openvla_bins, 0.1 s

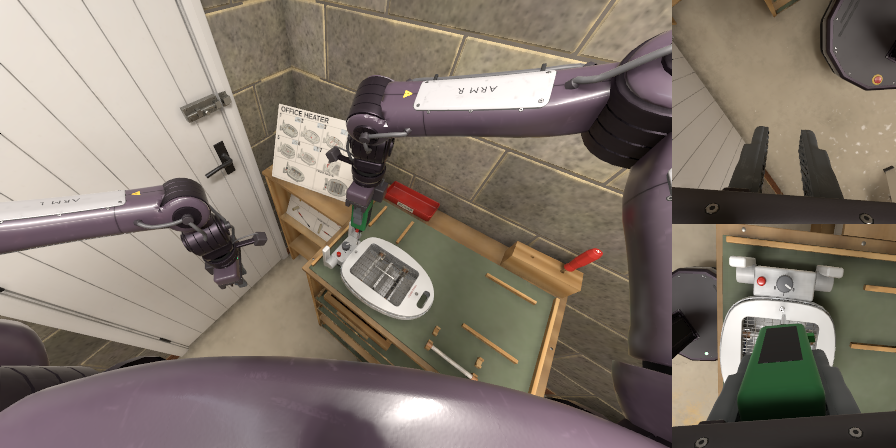R 67 -28 594, 0 58 81, 48 -71 51, 42. L -249 141 616, 0 58 81, 28 78 -56, 24. Base. Head 5 54. Camera 740, 0 -58 -81

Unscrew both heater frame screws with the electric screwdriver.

128 131 132 128 128 128 72 128 128 128 128 128 128 56 128 128 128 128 128
